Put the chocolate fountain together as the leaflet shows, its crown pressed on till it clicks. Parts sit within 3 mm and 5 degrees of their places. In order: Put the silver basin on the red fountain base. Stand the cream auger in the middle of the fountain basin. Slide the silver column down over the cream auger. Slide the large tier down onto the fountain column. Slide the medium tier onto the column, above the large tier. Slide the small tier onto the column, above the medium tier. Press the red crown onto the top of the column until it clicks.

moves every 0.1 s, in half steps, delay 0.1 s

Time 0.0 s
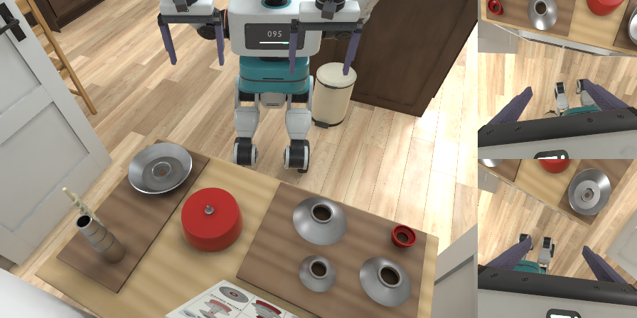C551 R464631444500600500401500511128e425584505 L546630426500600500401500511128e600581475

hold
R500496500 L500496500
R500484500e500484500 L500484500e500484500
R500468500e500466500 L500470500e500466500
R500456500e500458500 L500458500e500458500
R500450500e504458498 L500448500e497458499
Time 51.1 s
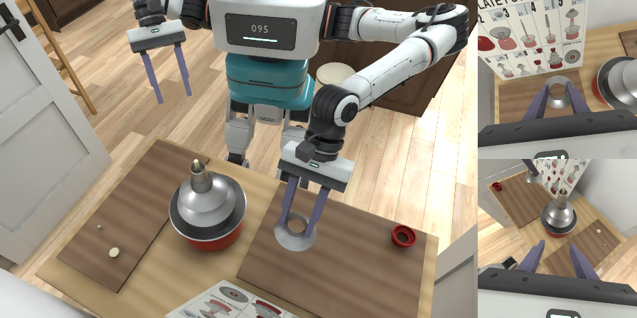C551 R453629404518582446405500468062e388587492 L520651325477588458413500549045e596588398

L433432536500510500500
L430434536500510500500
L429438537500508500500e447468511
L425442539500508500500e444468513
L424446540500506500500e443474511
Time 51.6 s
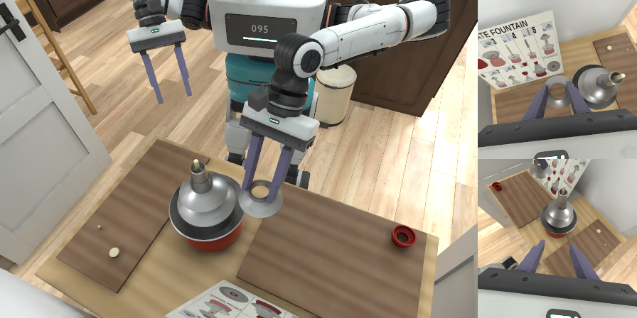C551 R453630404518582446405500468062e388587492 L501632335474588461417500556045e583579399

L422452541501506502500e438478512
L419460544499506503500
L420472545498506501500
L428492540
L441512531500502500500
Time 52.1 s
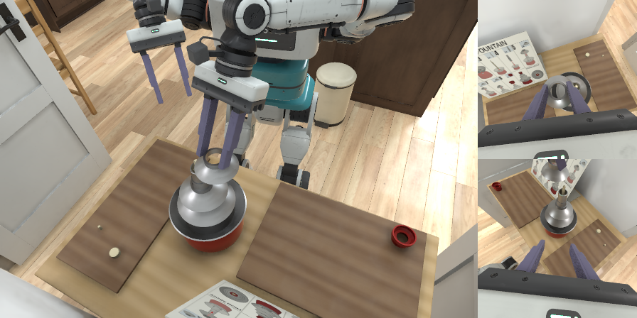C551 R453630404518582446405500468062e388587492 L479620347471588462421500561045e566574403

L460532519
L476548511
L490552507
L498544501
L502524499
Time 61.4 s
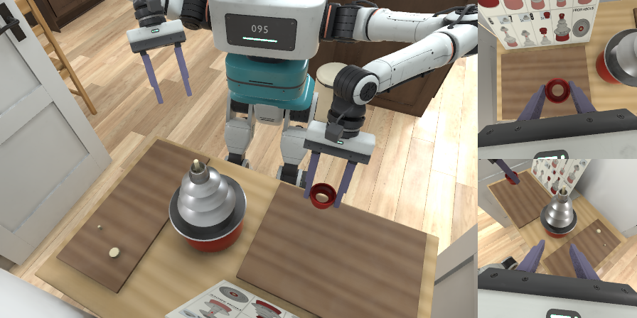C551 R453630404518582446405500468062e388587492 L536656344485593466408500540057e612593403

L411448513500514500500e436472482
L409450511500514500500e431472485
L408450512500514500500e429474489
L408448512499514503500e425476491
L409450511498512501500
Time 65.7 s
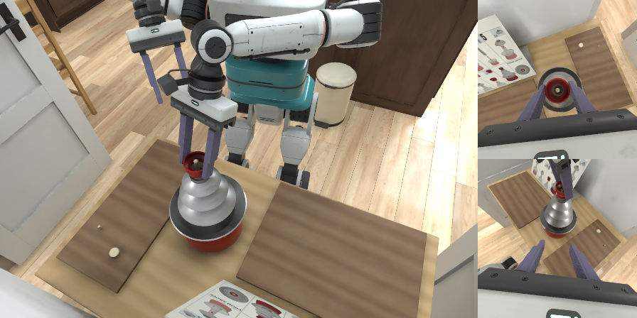C551 R453629404518582446405500468062e388587492 L469635353477593471421500562057e555583399

hold
L502502499
L501506497
L499506498
L500500500
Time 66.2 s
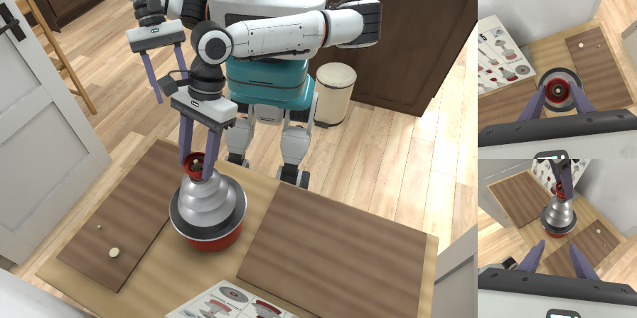C551 R453629404518582446405500468062e388587492 L469636353477593471421500562057e555583399

L501496502
hold
hold
L500496500
L500498500500500500525
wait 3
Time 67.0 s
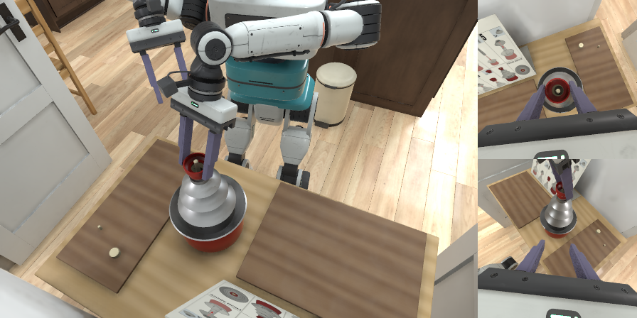C551 R453629404518582446405500468062e388587492 L469636353477593471421500562069e554584399

hold
hold
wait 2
L510488512498500501500
L521474529497500502500
L534466545493500504500
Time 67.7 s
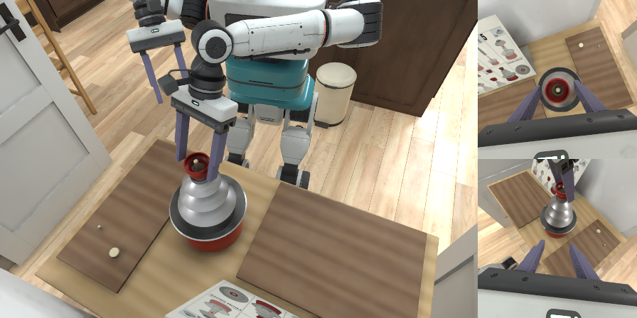C551 R453630404518582446405500468062e388587492 L470635354476593470421500562082e556583399

L544468557493500507500
L549470561493500507500e577464516
L548474562493500504500
L538480551
R500500500 L526486536500500500500
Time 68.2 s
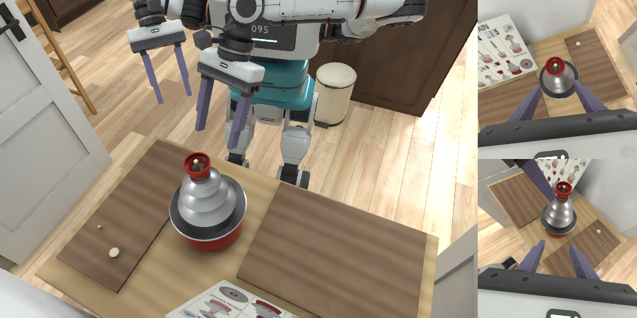C551 R453629404518582446405500468062e388587492 L482626369471588463421500562082e575573403

L514494517
hold
hold
hold
hold
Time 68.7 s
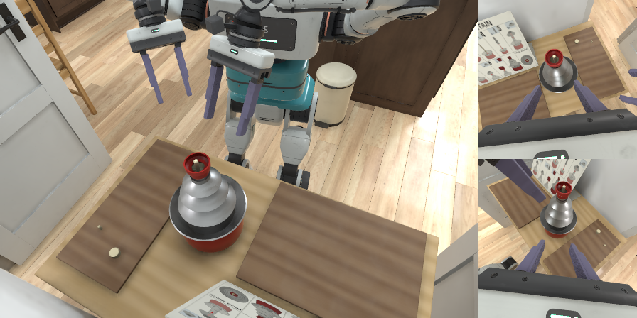C551 R453629404518582446405500468062e388587492 L485624374471588463421500561082e579572404

L500500500
hold
hold
hold
hold
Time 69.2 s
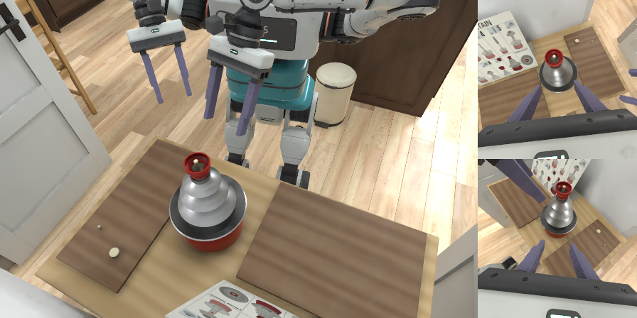C551 R453629404518582446405500468062e388587492 L485624374471588463421500562082e579572404

hold
hold
hold
hold
hold
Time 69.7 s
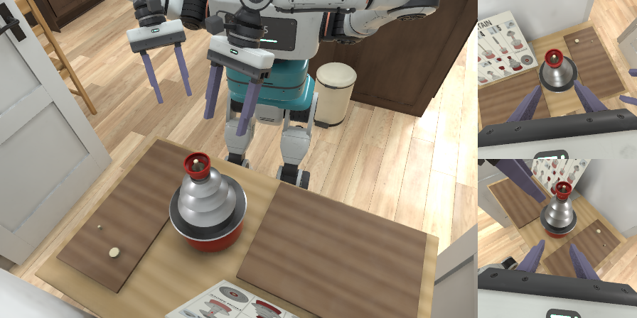C551 R453629404518582446405500468062e388587492 L485624374471588463421500562082e579572404

done
